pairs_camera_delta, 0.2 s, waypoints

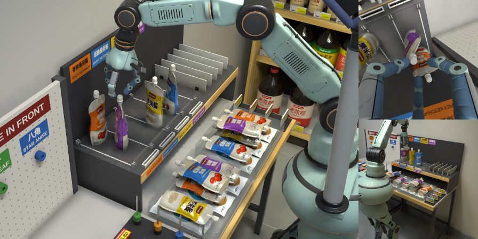R -192 -91 1494, -21 81 55, -95 -4 -31, 41, tips 0 -28 146, 25 14 147, -24 14 146. Base. Camera 1214, 4 -80 -60

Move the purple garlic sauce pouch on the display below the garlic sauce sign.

position x=+0 y=+0 z=+0 rotation rx=+0.0 ry=+0.1 rz=+0.0 grip=+1 thumb thumb_x=+0 thumb_y=-1 thumb_z=+0 index index_x=+0 index_y=+0 index_z=+0 middle middle_x=+0 middle_y=+0 middle_z=+0 | base forward=+0 left=+0 turn_left=+0.0
